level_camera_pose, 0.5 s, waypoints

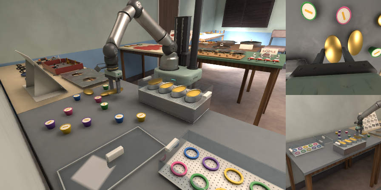R -177 350 815, 0 100 0, -71 0 70, 56. Base. Camera 405, -2 43 90, 100 4 0
R456588454500600500429500570056 B500500500

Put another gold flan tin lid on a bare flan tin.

R477562447500600500429500570052
